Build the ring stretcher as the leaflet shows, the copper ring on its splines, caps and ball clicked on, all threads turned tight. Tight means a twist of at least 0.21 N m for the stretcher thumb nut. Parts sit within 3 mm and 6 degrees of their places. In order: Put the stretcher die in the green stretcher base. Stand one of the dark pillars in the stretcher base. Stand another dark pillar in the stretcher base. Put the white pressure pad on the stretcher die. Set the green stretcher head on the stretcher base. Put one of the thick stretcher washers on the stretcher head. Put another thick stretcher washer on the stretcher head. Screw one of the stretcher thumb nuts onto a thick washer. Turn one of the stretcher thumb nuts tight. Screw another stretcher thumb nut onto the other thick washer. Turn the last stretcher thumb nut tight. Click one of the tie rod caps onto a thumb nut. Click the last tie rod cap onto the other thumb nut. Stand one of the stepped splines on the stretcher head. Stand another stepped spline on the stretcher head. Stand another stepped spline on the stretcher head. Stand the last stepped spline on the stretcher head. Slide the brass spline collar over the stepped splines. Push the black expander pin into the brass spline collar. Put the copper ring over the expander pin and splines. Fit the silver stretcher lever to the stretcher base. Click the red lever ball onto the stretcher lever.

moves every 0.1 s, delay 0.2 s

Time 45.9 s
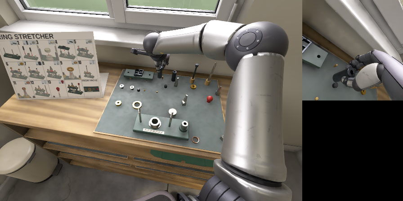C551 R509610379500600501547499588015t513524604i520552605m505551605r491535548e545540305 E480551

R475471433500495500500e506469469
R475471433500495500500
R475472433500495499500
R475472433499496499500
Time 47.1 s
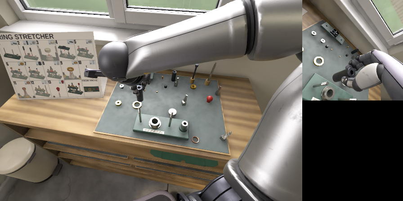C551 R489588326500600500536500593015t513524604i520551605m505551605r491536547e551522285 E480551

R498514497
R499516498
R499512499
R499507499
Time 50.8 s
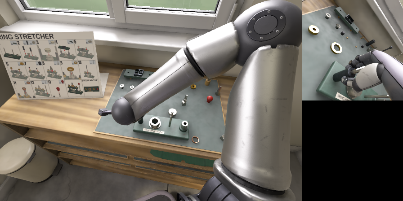C551 R488621324499600502535498594015t513524604i520552605m505551605r491536547e539531299 E480551

R499501499500502500500t500498500i500502500m500502500
R499501499500503500500t500497500i500503500m500504500
Rt500496500i500504500m500505500
R499497500500502500500t500493500i500510500m500511500r500499504
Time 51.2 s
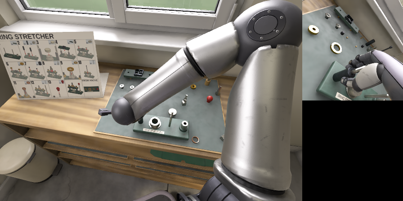C551 R488621323499600502536498593018t513522604i520553606m505552605r491536547e539531299 E480551

R500489500t500495500m500509500r500498505
R500479500m500506500r500498505
R500467499r500499505
R500459500
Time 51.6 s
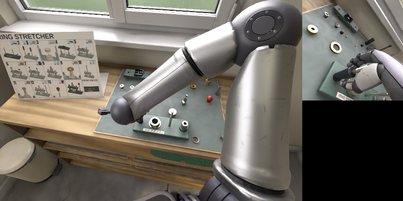C551 R488621323499600502538498593033t513516604i520562606m505562605r491534550e539531299 E480551

R501457503500501500500
R504461507
R509468515500503500500
R514474524500503499500
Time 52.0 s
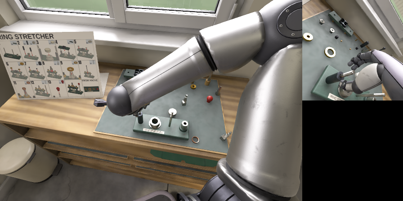C551 R489610324499600502538498592036t513515604i520564606m505564605r491533555e544527294 E480551

R521482535500505499500r500500501
R527489545500506500500
R532497553500507500500
R534504557499507500500
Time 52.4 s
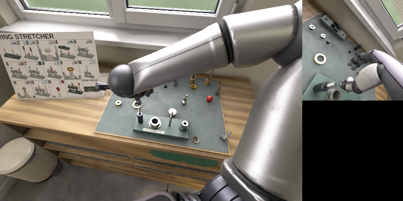C551 R492601330499600502541498591036t513515604i520564606m505564605r491533555e551527292 E480551

R535509558499508499500
R535513558500508499500
R536517558500508499500
R535519558500507500500
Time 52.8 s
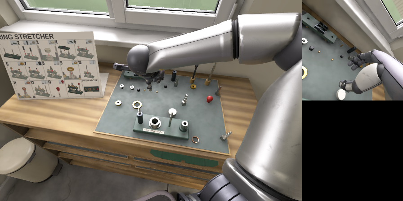C551 R503601347499600501548500588036t513515604i520564606m505564605r491533556e556531295 E480551

R535521557500507500500
R534522557501507500500
R534524555501508500500
R533524553501507499500
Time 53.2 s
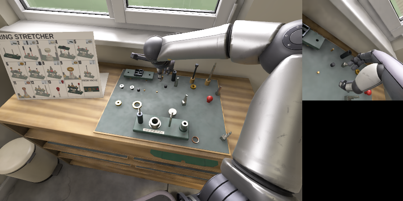C551 R514607366500600500555500583036t513515604i520564606m505564605r491533556e557538300 E480551

R529523548500506499500
R524521541500505500500
R517518530501504500500
R511514520501503500500
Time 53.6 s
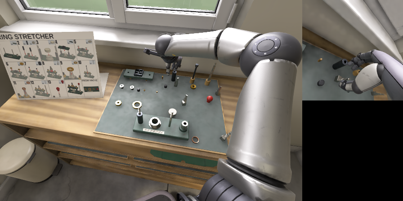C551 R525614383500600500562500579036t513515604i520564606m505564605r491533556e554546306 E480551

R506509511
R503504505
hold
hold
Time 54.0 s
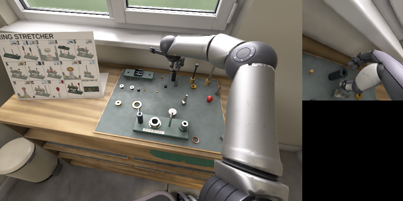C551 R530619391500600500565500576036t513515604i520564606m505564605r491533556e551552310 E480551

hold
R500508499t500504500i500495500m500495500
R500516499t500505500i500494500
R500520499t500505500i500494500m500495500
R499517499t500504500i500494500m500494500
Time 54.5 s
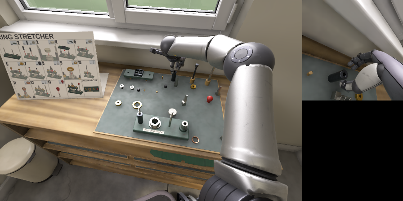C551 R530620392500600500565500576035t513516604i520563606m505563605r491533556e550552310 E480551

R499510499t500504500i500494500m500495500
Rt500504500i500494500m500494500
Rt500504500i500493500m500494500
Rt500499500i500498500m500494500
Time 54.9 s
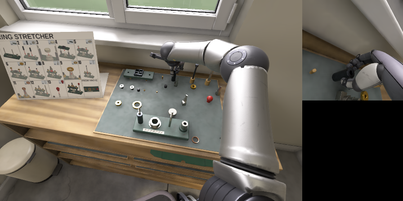C551 R530626392500600500565500576021t513521605i520555606m505556606r491533556e550555311 E480551

Rt500501499i499497499m500499499
R499500499t500507498i499496498m500498498r500501499
Rt501510498r500500497
R499498499i499496499
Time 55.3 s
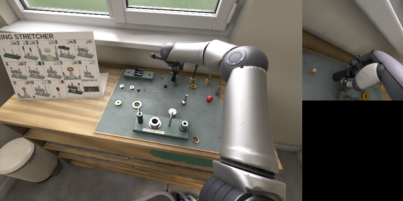C551 R530627392500600500565500576018t513521605i520552606m505551606r491533556e550555312 E480551

R499489499r500500498
R499479499t501507498m500497499r500500498
R499464497i499494498r500500498
R499454494500501500500
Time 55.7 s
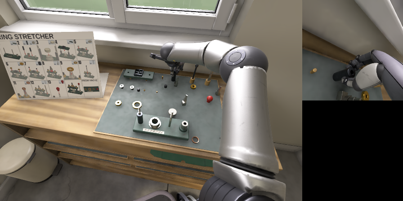C551 R530626392500600500565500576016t513524604i520553606m505552605r491534553e550555311 E480551

R498448488r500500498
R497447481500503500500t501509498r500500498
R495450470500504500500t501510498i499494498m500497499r500501498
R493453460500505500500r500501498
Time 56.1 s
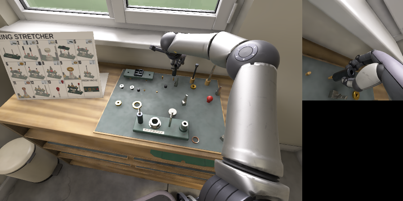C551 R530614391500600500565500576016t513523604i520552606m505551605r491534551e551549309 E480551

R491459450500507500500i499493498
R490465442500508500500r500501498
R490472436500509500500
R489478433500509500500
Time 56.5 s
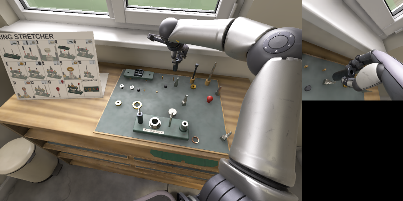C551 R528600380500600500569500573016t512524604i520552606m506551605r491535548e556540302 E480551

R489484430499509499500
R488488430499509499500
R488492429499510499500
R488495429499510500500
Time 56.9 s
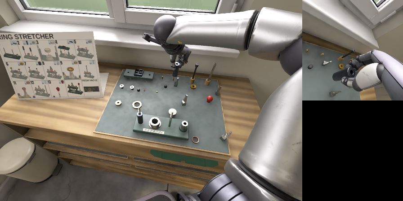C551 R525592360500600501575500566015t512524604i521552606m506551605r491535547e562533293 E480551

R489499430499510500500
R489501433499509500500
R490503440500508499500
R491504448500507499500t503510498r500501500
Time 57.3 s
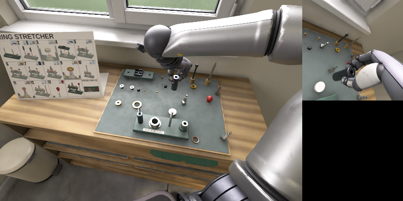C551 R521590339500600500582500558015t512524604i521552606m506551605r491535547e565528286 E480551

R493506461500506500500
R495507473499504500500
R497505484
hold
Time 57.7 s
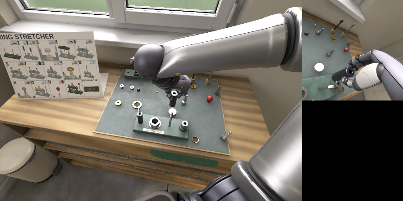C551 R518592322500600501586499551015t513524604i521552606m506550605r491536547e564525282 E480551

hold
hold
hold
R500499499501500500500
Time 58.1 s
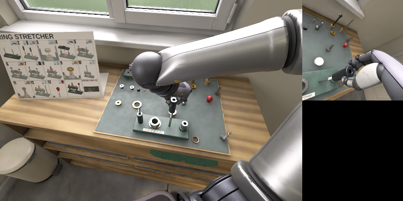C551 R518593318500600500587500550015t513524605i521552606m506550605r491536547e564525281 E480551

R500500498502500500500e503503501
R501500498503500500500e505505503
R501501498503500500500e506507505
R500501498e506507506
R499502499e505507507
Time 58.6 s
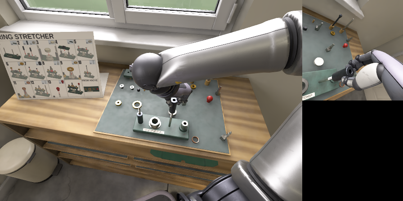C551 R518593317500600502587499550015t513524605i521552606m506550605r491536547e565526282 E480551

R499504499
R499506499
hold
hold
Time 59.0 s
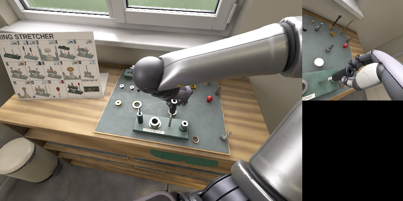C551 R518594317500600503587498550015t513524605i521552606m506550605r491536547e566527284 E480551

hold
hold
R499509499t503510497i498492497m500499500
R499521499
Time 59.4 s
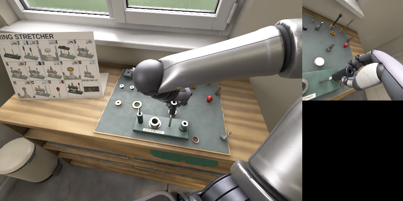C551 R518596317500600503587498550015t513524605i521552606m506550605r491536547e566528284 E480551

R499534500
R499543500
R499548500
R499548499
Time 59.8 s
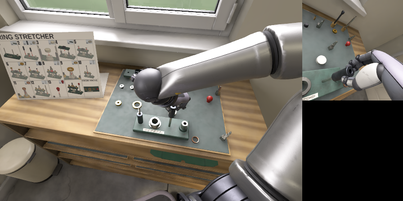C551 R518603317500600503587498549015t514524604i520553606m506550605r491536547e564529287 E480551

R499541499
R500532499
R500520499
hold
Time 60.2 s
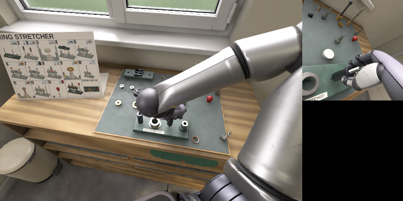C551 R518617317500600503587498549015t514524604i520553606m506550605r491536547e559532294 E480551

hold
Rt501509498
hold
hold
R499500499500501500500t500505499i499496499m499500500
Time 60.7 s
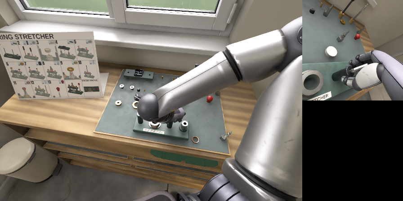C551 R518621317500600503587498550015t514524604i520553606m506550605r491536547e557533296 E480551

R499500499501502500500t500501500i500501500m500501500
Rt500499500i500502500m500502500
R499500499500502500500t500497500i500503500m501503500
R499500500500502500500t501496500i500503500m500504500
R499498500500502500500t500492500i500508500m500510500r500499502
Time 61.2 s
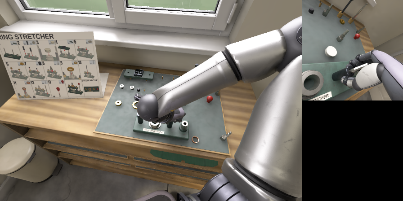C551 R518621317500600504588498548017t513523605i520554606m505551605r491536547e557533296 E480551

R499489501500502500500t500485500i500515500m500517500r500498505
R500479502500502500500t499488500m500515500r500498506
R501473507500502500500r500499505
R503474512499503500500r500500504
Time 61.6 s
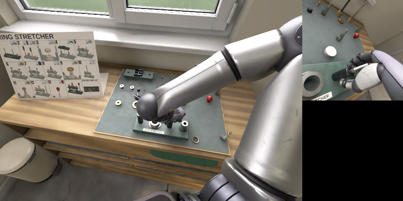C551 R518620317500600504589498546040t513512605i520566606m506564605r491535550e557532295 E480551

R504483519499504500500
R506494526498505500500
R507509532498506500500
R508523536498507500500
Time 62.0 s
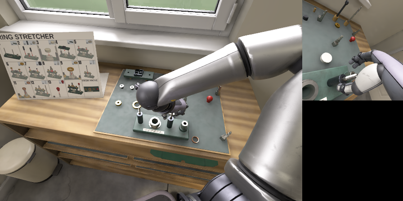C551 R519613321500600503590499544050t513508605i520571606m506570605r491534555e560532293 E480551

R508535535499507500500
R507542530499506499500
R505541521
R502534512500503500500
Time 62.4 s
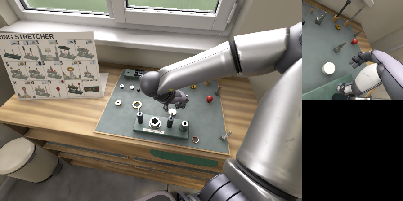C551 R522618331500600501593500537051t513507605i520571606m506570605r491534555e559535297 E480551

R501522505
hold
hold
hold
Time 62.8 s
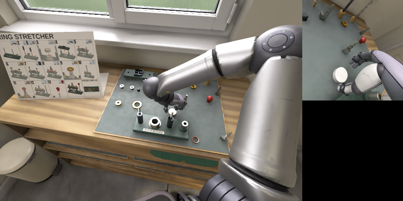C551 R523630337500600500594500533051t513507605i520571606m506570605r491534555e555541303 E480551

hold
R499506499t500504500i500497500m500496500
R500512499t500505500i500496500m500495500
R500514499t500505500i500496500m500495500
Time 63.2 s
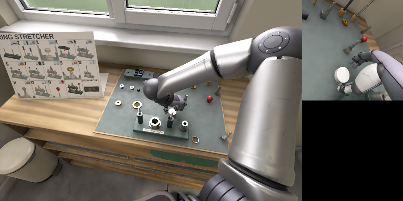C551 R523631337500600500594500533051t513508605i520571606m506570605r491534555e554541303 E480551

R500512500t500505500i500495500m500495500
Rt500504500i500494500m500495500
R499504500t500504500i500494500m500495500
R499501499t500504500i500494500m500495500
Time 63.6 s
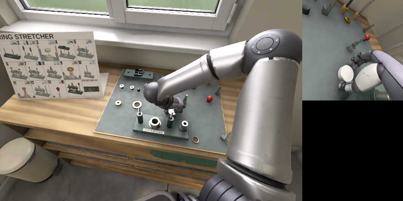C551 R523635337500600500594500533039t513513605i520565606m505564605r491534555e553543305 E480551

R499500499t500504500i500493500m500495500
Rt500501500i500498500m500499500
Rt500505499i499497499m500499499
Rt500509499i499496499m500498499r500500498
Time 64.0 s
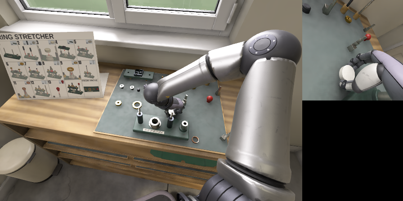C551 R523636337500600500594500533032t513515605i521560606m505560605r491534555e553544305 E480551

R499498499i499496499
R499489499500499500500t501509498i499495499m500496499r500500498
R498477498500498500500r500500498e509492492
R494464495500494500500r500500498e512486486
